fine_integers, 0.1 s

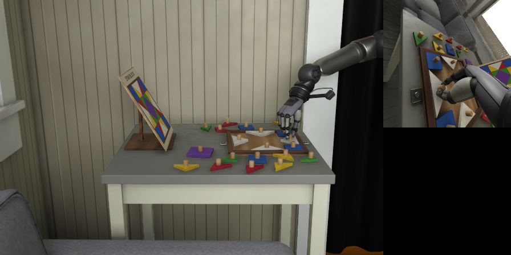R 422 -174 30, 0 1 -100, 60 80 1, 5, tips 13 26 104, 14 49 107, 5 38 53, -9 36 47. Base. Camera 363 1117 406, 27 -93 -27, -96 -27 -2
42239,-17387,3040,-9954,-29789,-117,518,1326,2572,10421,1363,4935,10668,504,3766,5319,-862,3579,4680,0,0,0

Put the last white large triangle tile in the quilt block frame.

42218,-17321,4198,-9960,-29792,-123,1087,1326,2028,10420,1308,5692,10617,501,3713,5378,-859,3536,4714,-5,2,0
